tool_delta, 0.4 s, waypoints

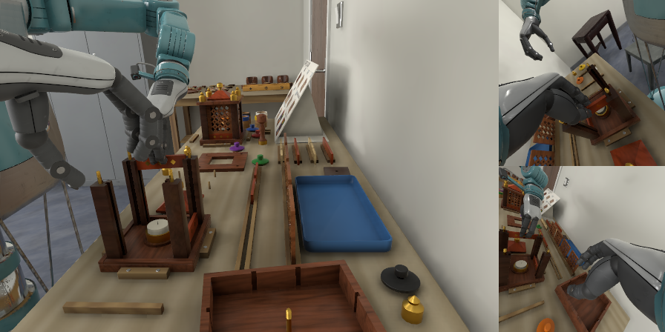R -145 95 300, 5 93 36, 78 -26 56, 47, tips 15 16 124, 24 78 126, 6 78 126. L -174 178 569, -7 100 -6, 0 6 100, 1, tips 15 -37 124, 24 -53 126, 7 -54 125. Base. Camera 1153, -2 34 94, 100 5 0

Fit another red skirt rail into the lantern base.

R500500500500500500501t500500500i500501500m500501500 L496503557493492505499t501486495i498508497m500506497 B500500500
